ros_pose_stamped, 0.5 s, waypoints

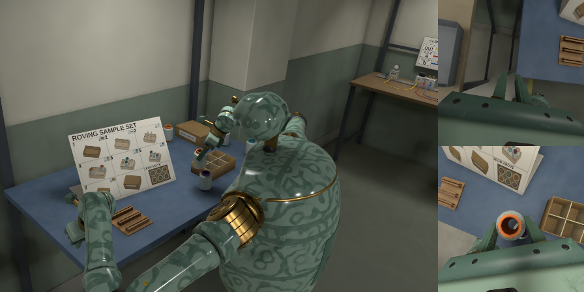R 451 -359 182, 45 14 -88, 29 -96 -1, 55. L 490 298 168, 47 -17 -87, -34 -94 0, 18. Base. Camera -183 949 937, 35 -83 -44, -90 -43 9
right_pose: {position: {x: 0.4512, y: -0.3587, z: 0.1817}, orientation: {x: -0.959, y: -0.139, z: -0.242, w: 0.039}}
right_gripper: {position: 0.0548}
left_pose: {position: {x: 0.4903, y: 0.2980, z: 0.1676}, orientation: {x: 0.952, y: -0.168, z: 0.253, w: 0.046}}
left_gripper: {position: 0.0179}
base: {forward: 0.0000, left: 0.0000, turn_left: 0.000}

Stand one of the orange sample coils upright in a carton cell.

right_pose: {position: {x: 0.4561, y: -0.4925, z: 0.1675}, orientation: {x: -0.962, y: 0.118, z: -0.243, w: -0.028}}
right_gripper: {position: 0.0463}
left_pose: {position: {x: 0.4902, y: 0.2981, z: 0.1676}, orientation: {x: 0.952, y: -0.168, z: 0.252, w: 0.045}}
base: {forward: 0.0000, left: 0.0001, turn_left: 0.000}
